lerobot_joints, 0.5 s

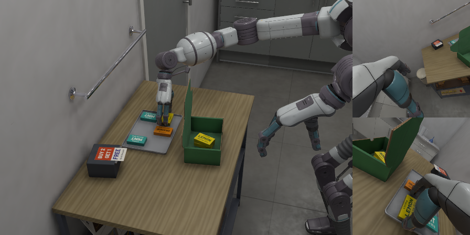R joints 100 29 -77 62 102 -61 -52, 891 -90 36, -1 0 -100, 25 97 0, 83, tips 21 6 153, 30 109 155, 6 110 154. L joints 40 78 31 108 81 -97 11, 556 611 427, 0 0 -100, -100 0 0, 119, tips 21 14 152, 30 -130 154, 6 -130 154. Torso joints 421. Base. Camera 862 1434 1128, -1 -81 -59, -100 3 -2
{"right_j1.pos": 100.4, "right_j2.pos": 28.8, "right_j3.pos": -76.5, "right_j4.pos": 62.2, "right_j5.pos": 102.3, "right_j6.pos": -61.3, "right_j7.pos": -51.6, "right_grip.pos": 70, "right_thumb_x.pos": 21.4, "right_thumb_y.pos": 6.1, "right_thumb_z.pos": 153.4, "right_index_x.pos": 30.3, "right_index_y.pos": 109.3, "right_index_z.pos": 155.0, "right_middle_x.pos": 5.7, "right_middle_y.pos": 109.7, "right_middle_z.pos": 154.4, "left_j1.pos": 39.7, "left_j2.pos": 77.6, "left_j3.pos": 30.6, "left_j4.pos": 107.6, "left_j5.pos": 80.7, "left_j6.pos": -97.4, "left_j7.pos": 11.2, "left_grip.pos": 100, "left_thumb_x.pos": 21.4, "left_thumb_y.pos": 13.5, "left_thumb_z.pos": 151.9, "left_index_x.pos": 29.9, "left_index_y.pos": -129.6, "left_index_z.pos": 153.6, "left_middle_x.pos": 5.8, "left_middle_y.pos": -130.1, "left_middle_z.pos": 154.5, "t1.pos": 421.2, "forward.pos": 0.0, "left.pos": 0.0, "turn_left.pos": 0.0}

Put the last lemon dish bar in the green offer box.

{"right_j1.pos": 101.4, "right_j2.pos": 27.1, "right_j3.pos": -77.9, "right_j4.pos": 61.0, "right_j5.pos": 102.7, "right_j6.pos": -60.6, "right_j7.pos": -51.0, "right_grip.pos": 70, "right_thumb_x.pos": 21.5, "right_thumb_y.pos": 6.0, "right_thumb_z.pos": 153.4, "right_index_x.pos": 30.3, "right_index_y.pos": 109.4, "right_index_z.pos": 155.0, "right_middle_x.pos": 5.7, "right_middle_y.pos": 110.0, "right_middle_z.pos": 154.4, "left_j1.pos": 39.8, "left_j2.pos": 77.7, "left_j3.pos": 30.6, "left_j4.pos": 107.6, "left_j5.pos": 80.8, "left_j6.pos": -97.4, "left_j7.pos": 11.2, "left_grip.pos": 100, "left_thumb_x.pos": 21.4, "left_thumb_y.pos": 13.5, "left_thumb_z.pos": 151.9, "left_index_x.pos": 29.9, "left_index_y.pos": -129.6, "left_index_z.pos": 153.6, "left_middle_x.pos": 5.8, "left_middle_y.pos": -130.1, "left_middle_z.pos": 154.5, "t1.pos": 420.5, "forward.pos": 0.0, "left.pos": 0.1, "turn_left.pos": 0.0}
